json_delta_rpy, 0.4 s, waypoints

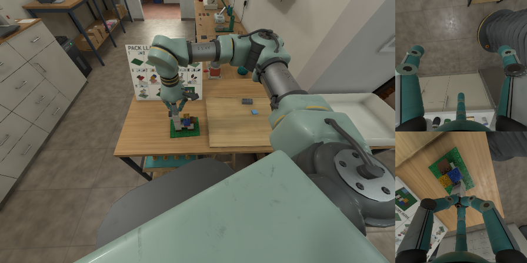R 478 -127 1015, 5 -2 -100, -16 99 -3, 9, tips 0 -15 146, 6 4 145, -13 8 146. L 291 449 1166, 0 0 -100, 0 -100 0, 142, tips 0 82 147, 71 -41 147, -71 -41 147. Base. Head -27 56. Camera 88 -30 1437, 50 -25 -83, -45 -89 0

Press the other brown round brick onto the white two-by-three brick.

{"right": {"position": {"x": 1.8, "y": -0.9, "z": -16.0}, "rotation": {"roll": -0.4, "pitch": -0.8, "yaw": 0.0}, "grip": 0.00, "thumb": {"thumb_x": 0.0, "thumb_y": 9.0, "thumb_z": -4.1}, "index": {"index_x": -8.0, "index_y": -5.0, "index_z": -5.0}, "middle": {"middle_x": 12.5, "middle_y": -8.5, "middle_z": -7.5}}, "left": {"position": {"x": 0.2, "y": 0.0, "z": 0.0}, "rotation": {"roll": 0.1, "pitch": -0.1, "yaw": 0.0}}, "base": {"forward": 0.0, "left": 0.9, "turn_left": 0.0}}
